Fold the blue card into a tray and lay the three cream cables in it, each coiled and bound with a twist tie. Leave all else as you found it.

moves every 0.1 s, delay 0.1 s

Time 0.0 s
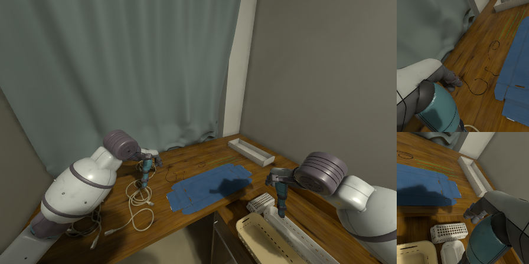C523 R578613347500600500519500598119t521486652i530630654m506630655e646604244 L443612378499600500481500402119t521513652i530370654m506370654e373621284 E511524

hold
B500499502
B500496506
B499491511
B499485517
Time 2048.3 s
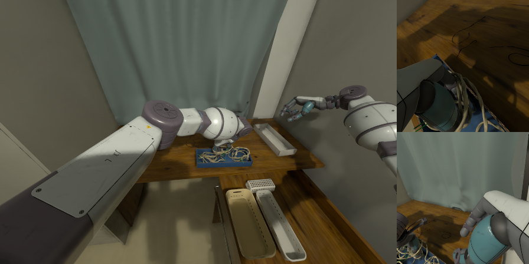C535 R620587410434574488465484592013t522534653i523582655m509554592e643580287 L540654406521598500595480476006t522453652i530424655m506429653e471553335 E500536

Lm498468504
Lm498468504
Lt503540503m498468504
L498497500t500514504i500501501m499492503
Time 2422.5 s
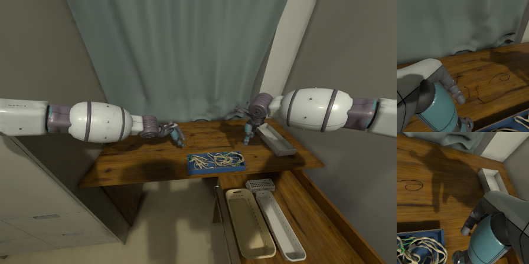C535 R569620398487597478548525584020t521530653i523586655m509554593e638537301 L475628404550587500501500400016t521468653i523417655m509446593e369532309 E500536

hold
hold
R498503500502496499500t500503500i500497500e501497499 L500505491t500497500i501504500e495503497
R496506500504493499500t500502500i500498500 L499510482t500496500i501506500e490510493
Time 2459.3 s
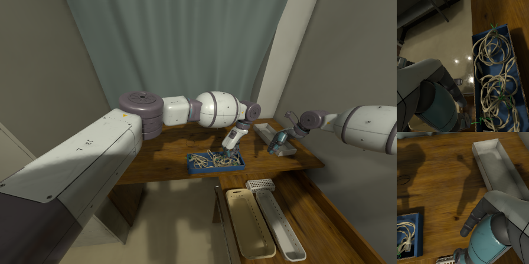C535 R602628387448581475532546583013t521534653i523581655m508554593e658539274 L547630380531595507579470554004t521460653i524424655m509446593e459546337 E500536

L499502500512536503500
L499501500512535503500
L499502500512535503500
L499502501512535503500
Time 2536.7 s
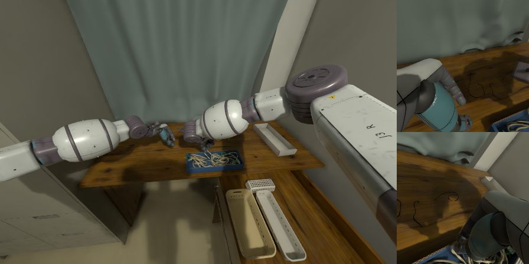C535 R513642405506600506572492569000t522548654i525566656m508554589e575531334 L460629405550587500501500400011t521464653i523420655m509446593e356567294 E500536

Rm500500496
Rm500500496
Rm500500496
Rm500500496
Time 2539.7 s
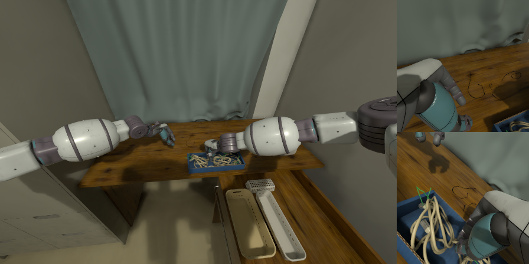C535 R518651395496600508457491590000t522548654i525566656m508556579e618543318 L460629406550587500501500400011t521464653i523420655m509446593e356567294 E500536

hold
L500500500
hold
hold
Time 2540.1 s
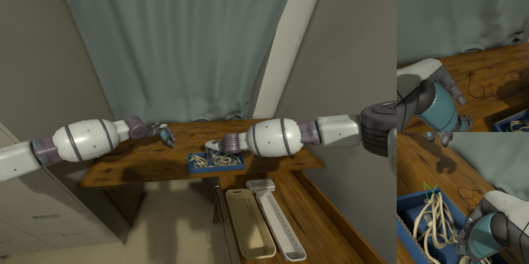C535 R518652395496600508452491587000t522548654i525566656m508556579e620544317 L460629405550587500501500400011t521464653i523420655m509446593e356567294 E500536

R500500500
hold
R500501500
R500503499
R500505498
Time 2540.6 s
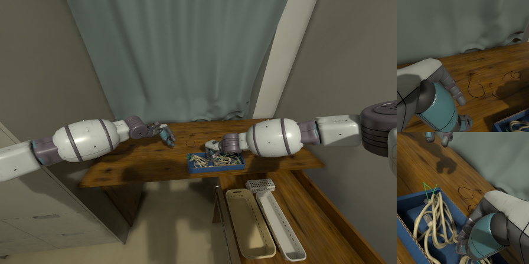C535 R518652395496600508452491587000t522548654i525566656m508556579e620545317 L460629405550587500501500400011t521464653i523420655m509446593e356567294 E500536

R499506498
R499505499t502523491i504478491
R500502499t501510495i502491496m500499505
Rt500494498i499508499m500500507
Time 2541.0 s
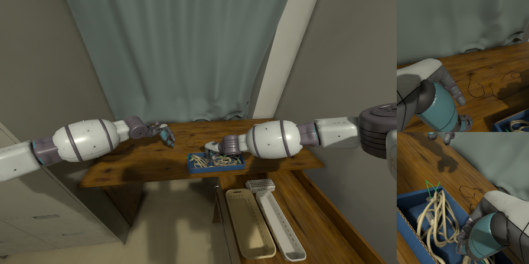C535 R518654394496600508452491587000t522548654i525566656m508556579e620546316 L460629405550587500501500400011t521464653i523420655m509446593e356567294 E500536

R500499499t499488499i497518500m500498510
Rt499486500i497516499m500499510
R501499499t499490500i498513499m500498505
Rt500495500i499506499m500500503
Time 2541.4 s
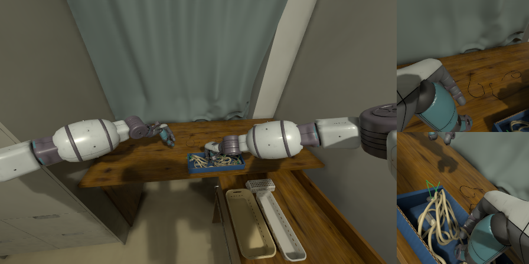C535 R518654394496600508452491587009t521538653i523580655m509554589e620546316 L460629405550587500501500400011t521464653i523420655m509446593e356567294 E500536

hold
R500500499t500507500i500498500
R500499499t501515497i501488498m500500497
R500499499t502522494i503481495m500500496
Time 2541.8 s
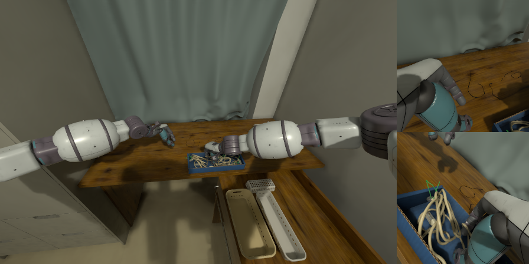C535 R518654394496600508452491587015t521535653i523585654m509554592e620546316 L460629405550587500501500400011t521464653i523420655m509446593e356567294 E500536

R501499499t502518494i503483495
Rt499488503i499507503m500500503
Rm500500503
Ri498513504
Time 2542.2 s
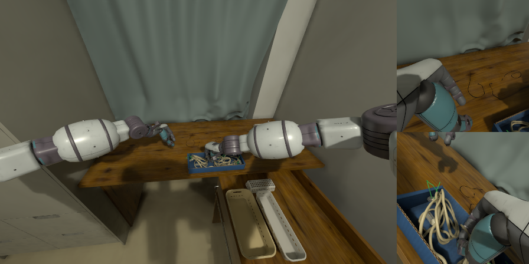C535 R518653393496600508452491587000t523551649i525571651m509554589e621546316 L460629405550587500501500400011t521464653i523420655m509446593e356567294 E500536

R500500500i499504501m500501502
Rt500497500i499500500
Rt500498500i500499500
Rt500498500
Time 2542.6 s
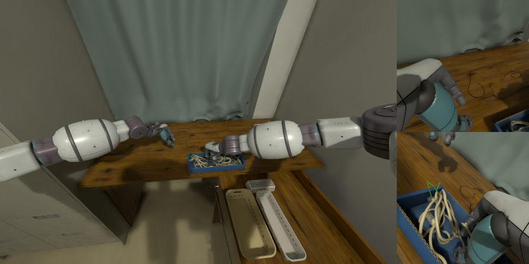C535 R518653393496600508452491587013t521536653i523583655m509554593e621546316 L460629405550587500501500400011t521464653i523420655m509446593e356567294 E500536

R500499500i500499500
R500494500
R500489500
R500487501
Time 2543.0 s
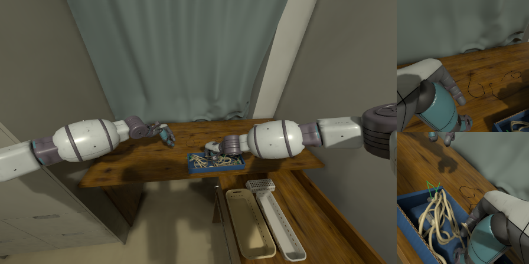C535 R518652393496600508452491587014t521534653i523582655m509555593e621545316 L460629405550587500501500400011t521464653i523420655m509446593e356567294 E500536

R500488500t500501500
R500488500
R500487501
R502486501
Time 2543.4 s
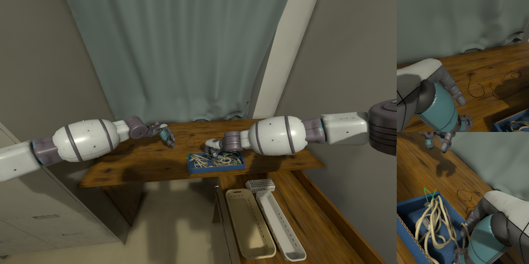C535 R519647393496600508452491587013t521535653i523582655m509555593e622542315 L460629405550587500501500400011t521464653i523420655m509446593e356567294 E500536

R503485501
R504483501
R505482501
R507481501e504481495
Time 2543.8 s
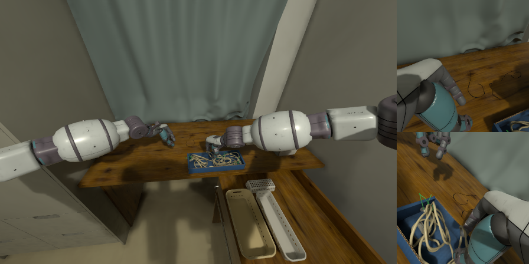C535 R520641394496600508452491587013t521535653i523582655m509555593e623537314 L460629405550586500501500400011t521464653i523420655m509446593e356567294 E500536

R509480501
R509479501
R508482501499500500500
R505489501
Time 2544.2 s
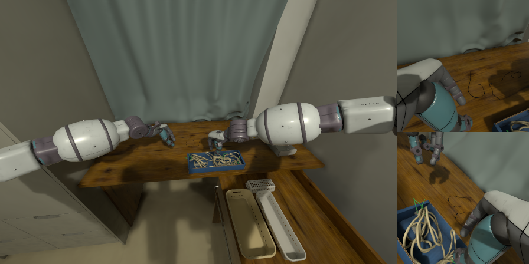C535 R523634394496600508452491587013t521535653i523582655m509555593e625530311 L460629405550586500501500400011t521464653i523420655m509446593e356567294 E500536

hold
hold
hold
hold
